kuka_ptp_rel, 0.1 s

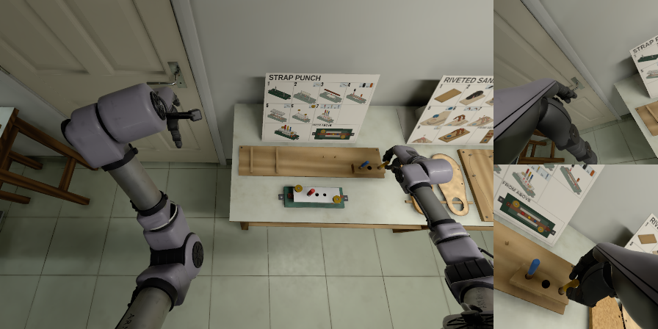R joints -8 43 72 36 -34 16, 400 -630 90, 0 0 -100, 92 -38 0, 14, tips 15 32 124, 22 61 126, 5 61 126, -11 40 66, -27 37 60. L joints 32 -15 116 164 110 172, 545 86 439, 0 1 -100, -100 1 0, 96, tips 15 12 123, 26 -105 124, 5 -106 125, -16 -106 122, -40 -102 103. Torso joints 671. Base. Camera 214 -13 918, 35 -9 -93, -24 -97 0

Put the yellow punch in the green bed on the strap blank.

R: GRIP(0.0)
R: SET_thumb({thumb_x 0.0, thumb_y 1.2, thumb_z 0.0})
R: SET_index({index_x -0.2, index_y -1.7, index_z 0.0})
R: SET_middle({middle_x 0.0, middle_y -1.9, middle_z 0.0})
